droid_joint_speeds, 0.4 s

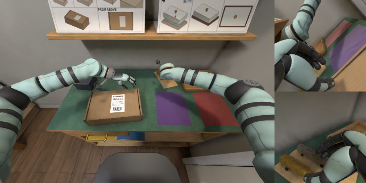R joints 77 46 -75 84 52 -89 170, 685 -200 93, 57 24 -79, 43 -90 4, 40, tips 13 13 104, 18 65 105, 3 65 105. L joints 71 55 -62 97 137 -48 -42, 496 41 144, 2 -39 -92, -3 92 -39, 29, tips 12 -19 104, 18 -60 105, 3 -60 105. Torso joints 221. Base. Head 0 43. Camera 155 0 537, 62 0 -79, 0 -100 0

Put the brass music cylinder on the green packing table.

[-0.16, -0.45, 0.34, -0.72, -0.23, 0.03, -0.03, 0.50, 0.000, 0.000, 0.000, 0.000, 0.000, 0.000, 0.000, 0.000, 0.000, 0.00, 0.00, 0.00, 0.00, 0.00, 0.00, 0.00, 0.64, 0.000, 0.000, 0.000, 0.000, 0.000, 0.000, 0.000, 0.000, 0.000, 0.001, 0.000, 0.000, 0.000, 0.00, 0.00]
